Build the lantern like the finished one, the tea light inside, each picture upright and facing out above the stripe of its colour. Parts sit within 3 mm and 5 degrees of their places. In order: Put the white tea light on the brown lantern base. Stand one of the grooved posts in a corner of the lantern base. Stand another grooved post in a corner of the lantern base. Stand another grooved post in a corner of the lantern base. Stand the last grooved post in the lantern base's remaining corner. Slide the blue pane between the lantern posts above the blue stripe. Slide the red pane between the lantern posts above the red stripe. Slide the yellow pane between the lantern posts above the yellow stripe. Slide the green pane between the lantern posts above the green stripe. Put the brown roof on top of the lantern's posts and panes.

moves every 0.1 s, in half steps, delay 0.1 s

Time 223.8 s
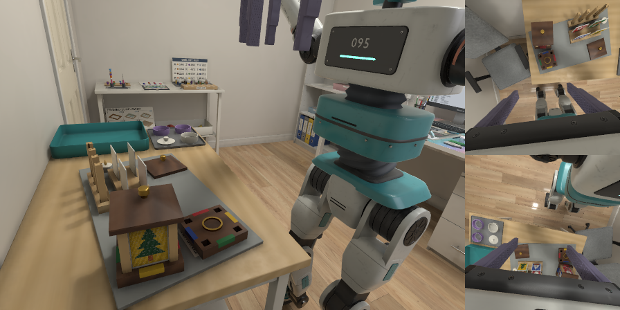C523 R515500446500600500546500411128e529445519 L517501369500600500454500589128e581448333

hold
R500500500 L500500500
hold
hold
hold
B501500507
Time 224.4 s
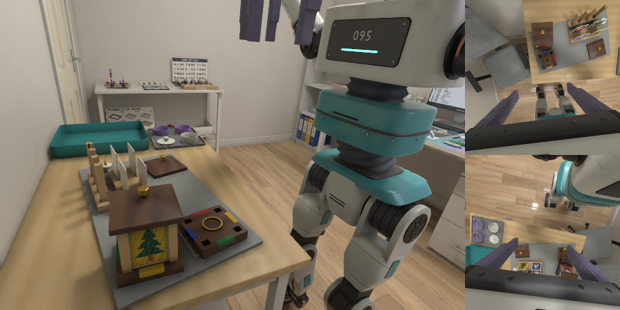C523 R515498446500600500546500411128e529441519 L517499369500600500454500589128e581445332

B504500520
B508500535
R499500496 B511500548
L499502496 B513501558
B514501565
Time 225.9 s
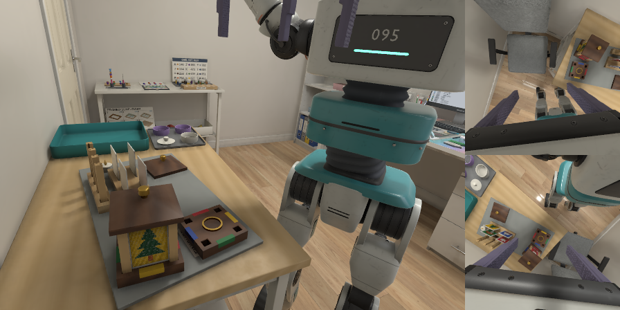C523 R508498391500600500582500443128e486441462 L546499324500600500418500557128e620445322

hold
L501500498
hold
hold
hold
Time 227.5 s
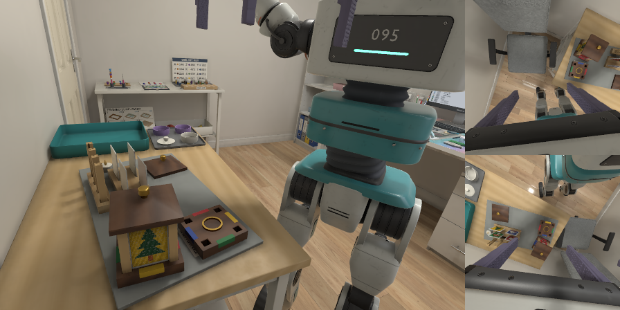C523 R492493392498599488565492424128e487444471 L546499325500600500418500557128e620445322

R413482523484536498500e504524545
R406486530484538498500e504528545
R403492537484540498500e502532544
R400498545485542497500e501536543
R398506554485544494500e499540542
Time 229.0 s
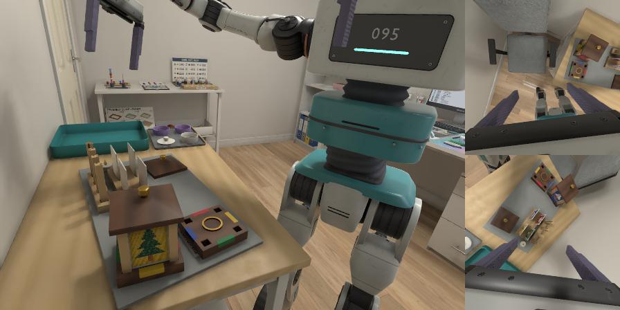C523 R422517430495593463458465416128e482481497 L546498325500600500418500557128e620445322

R465590521510522487500e477544481
R469584515511518488500e477536478
R475580514513516490500
R477568508513514492500
R478562506516514495500
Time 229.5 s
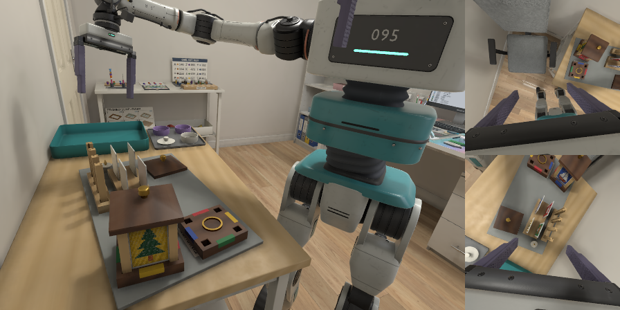C523 R412543436502596473437480425128e476492491 L546499325500600500418500557128e620445322

R479554505518512496500
R481544506517510497500e483516470
R482536507516508499500e486502475 Le501498498
R482528507514506501500e487498478
R481520506513506502500e488498476 Le500502500
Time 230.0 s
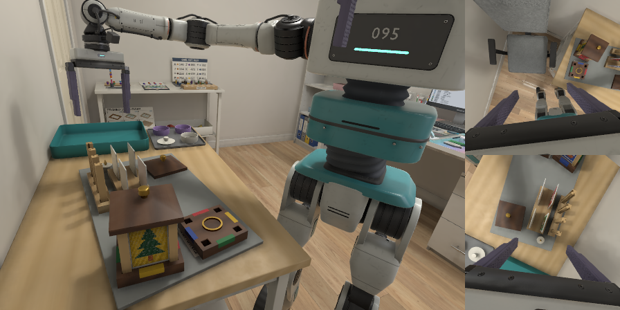C523 R406556438503599487429493430128e471496483 L546499325500600500418500557128e620444322

R482516507513504502500e490500480
R485510507510504503500e492500484
R488506506510504503500e492498487
R491504506508502503500e494498491
R493502502506502502500e496498495
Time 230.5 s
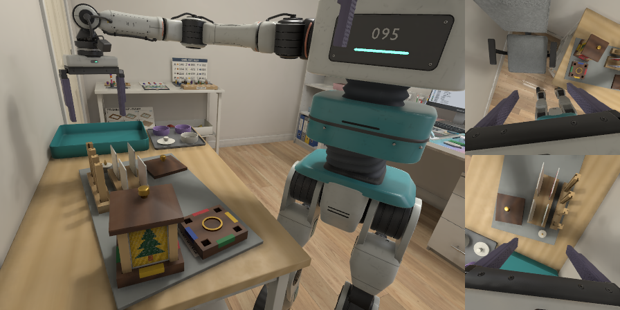C523 R402560439501600498426499432128e468496477 L546498325500600500418500557128e620445322

R496502502e496498495
Re498500499
hold
hold
hold
R500506500500500500460
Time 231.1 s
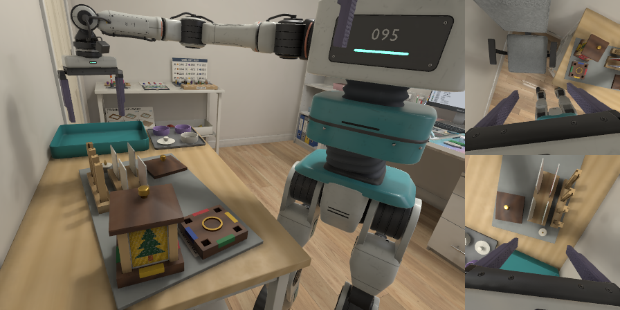C523 R401560440500600500426500433128e468496476 L546499325500600500418500557128e620445322

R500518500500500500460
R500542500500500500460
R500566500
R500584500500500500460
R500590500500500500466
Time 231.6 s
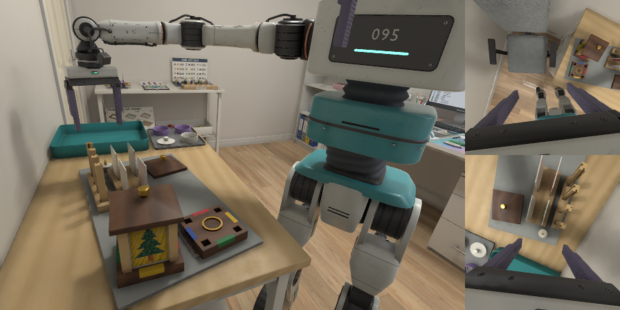C523 R402567440500600500426500433107e467497475 L546499325500600500418500557128e620445322

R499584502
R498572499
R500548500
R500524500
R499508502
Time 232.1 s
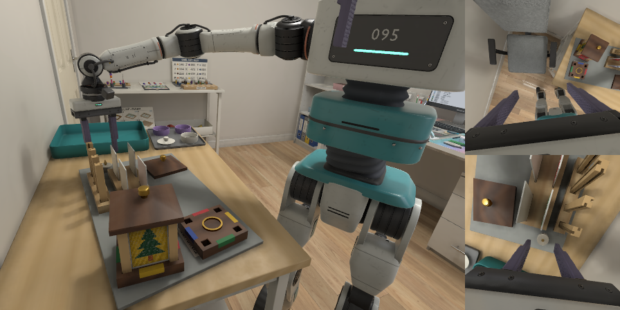C523 R401590440500600500426501433062e466503471 L546499325500600500418500557128e620445322

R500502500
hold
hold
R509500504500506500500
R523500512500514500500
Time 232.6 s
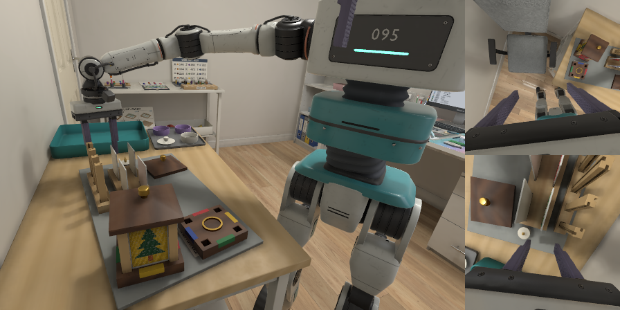C523 R401591440500600500426500433062e466503471 L546499325500600500418500557128e620445322

R545500523500526500500
R561500528500534500500
R552500524498528499500
R532500514498516499500
R516506505500508500500
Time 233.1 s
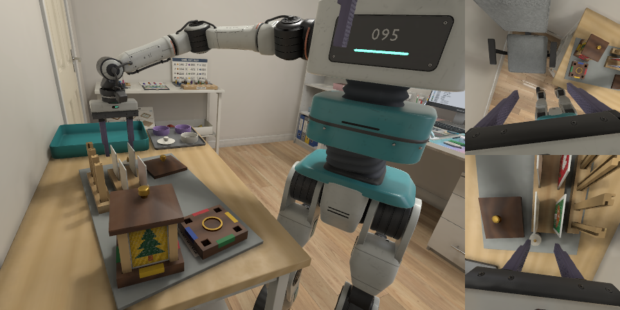C523 R413591445500600500413500451062e472498485 L546498325500600500418500557128e620445322

R504512501
R500522500
R500534500
R500540500
R500538500
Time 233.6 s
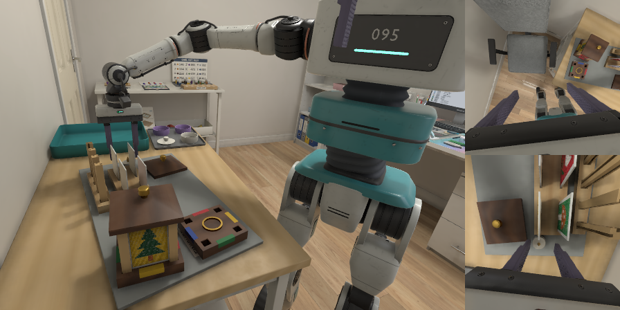C523 R415595446500600500411500454062e472498485 L546499325500600500418500557128e620445322

R500526500
R498514499500500500460
R500506500500500500460
R500502500500500500460
hold
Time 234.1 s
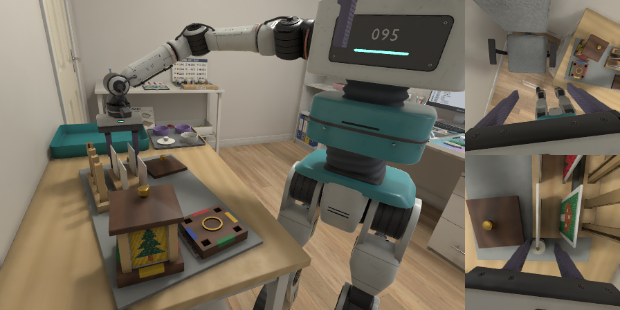C523 R415602446500600500411500454062e471500483 L546499325500600500418500557128e620445322

hold
R500500500500500500460
R499500502500500500490
R499500502500500500490
R500500500500500500490
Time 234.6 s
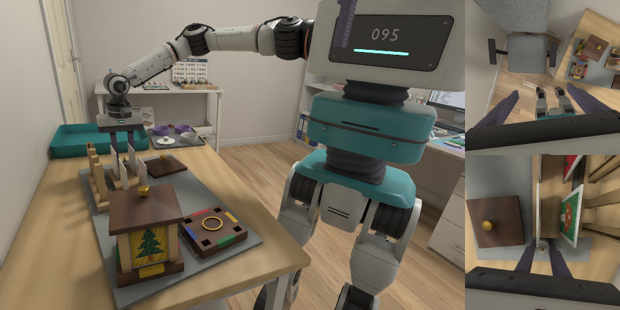C523 R415602446500600500411500454035e471500483 L546499325500600500418500557128e620445322

hold
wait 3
R500490500
R500474500
R500440500
R501410498
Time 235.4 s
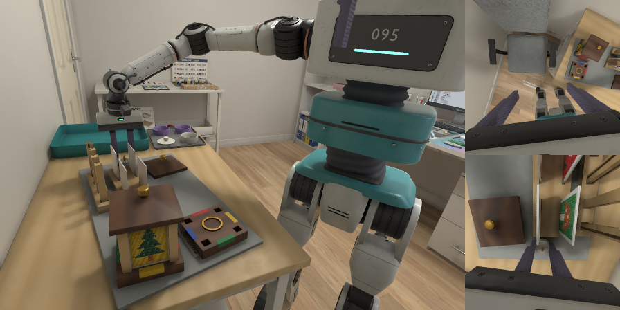C523 R415600446500600500411500454034e471500484 L546499325500600500418500557128e620445322

R508392493
R519388484
R539394464
R559408444
R575440429
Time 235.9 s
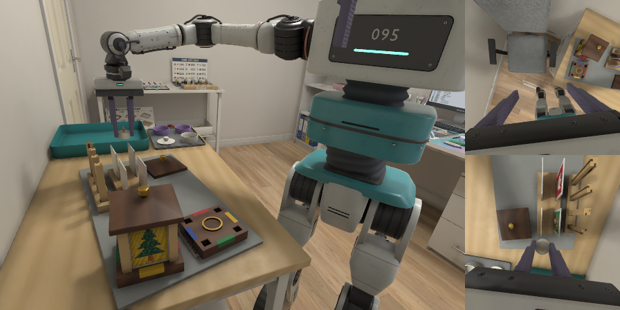C523 R418574443499600500411499454034e476494491 L546499325500600500418500557128e620445322

R584470420
R588490418
R588500418
R588502418
R588502418
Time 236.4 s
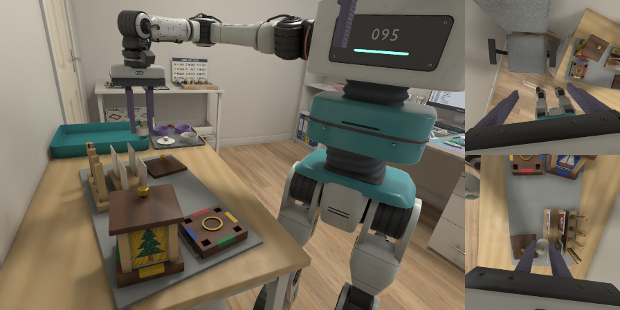C523 R442562421499600500411499454034e474494489 L546499325500600500418500557128e620445322

R585500419e472508450 Le500500500
R585502419e471504441
R585502419
R587512420
R585532421
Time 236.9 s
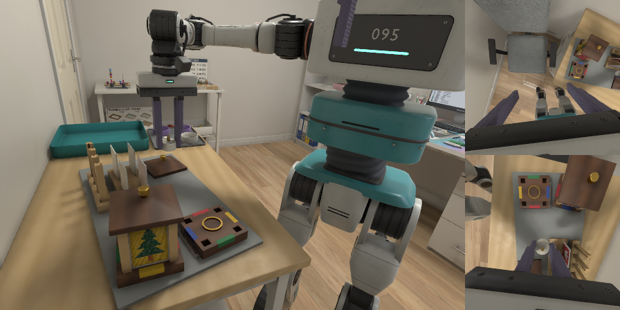C523 R466563398499600501411500454034e467497473 L546498325500600500418500557128e620445322

R581556423
R576576427e490532413
R573586432e497534413
R562588444
R548584456
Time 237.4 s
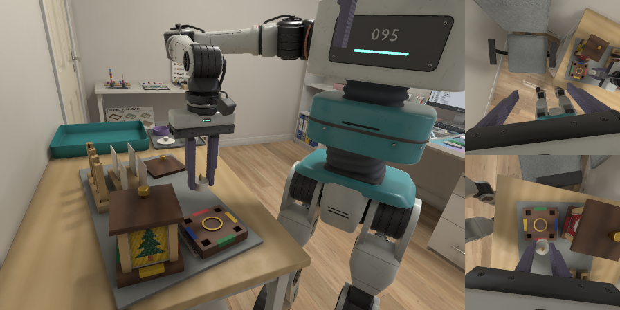C523 R488579377500600501411500454034e463505447 L546499325500600500418500557128e620445322

R526560475
R507534490
hold
R499502502
hold
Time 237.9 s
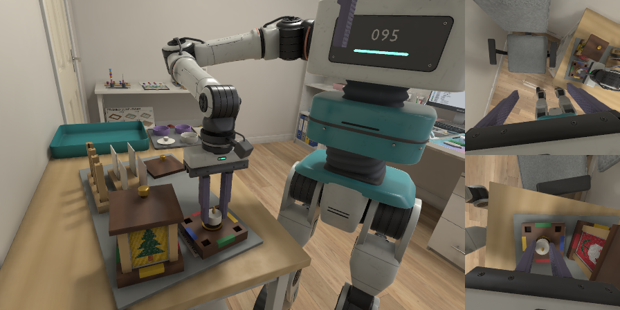C523 R495593371500600500411500454034e464513438 L546499325500600500418500557128e620445322

hold
hold
R498502499
R497504498
R498504499
R500504500
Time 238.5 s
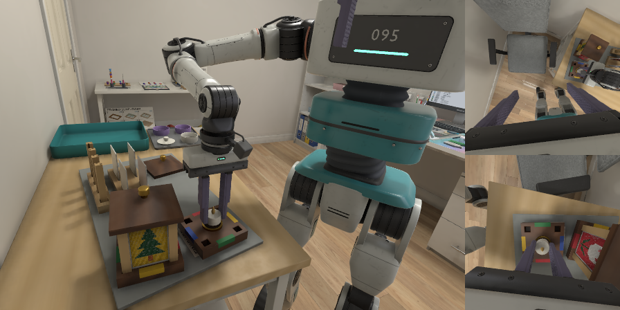C523 R495594371500600500411500454034e464513438 L546499325500600500418500557128e620445322

R500506500
R500506500
R500508500
R500508500500500500516
R500506500
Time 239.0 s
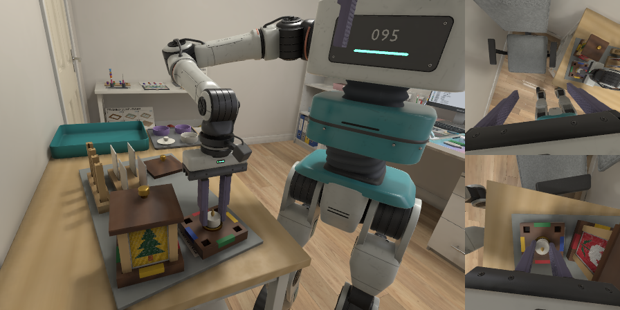C523 R494595371500600500411500454034e465513438 L546499325500600500418500557128e620445322

R500504500
hold
hold
hold
hold
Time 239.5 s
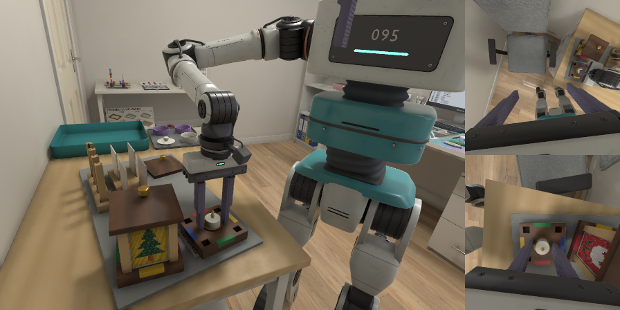C523 R494596371500600500411500454050e465514438 L546499325500600500418500557128e620445322

hold
R500490500
R500474500500500500486
R500444500
R496416502
R476398509
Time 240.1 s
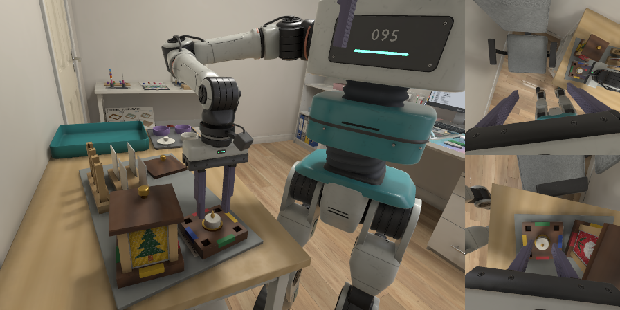C523 R494587371500600500411500454040e464511439 L546499325500600500418500557128e620445322

R454396518500498500500
R427414528501496498500
R405440534503496500500
R395470537502496501500
R393490540500494500500
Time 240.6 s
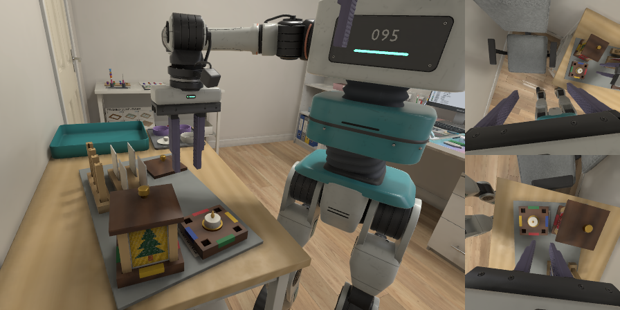C523 R476564378500600500412500452036e462501450 L546499325500600500418500557128e620445322

R392500542500494500500e504486548
R393502540502496501500
R393500538502496501500
R393500538499494502500
R393500540499494502500
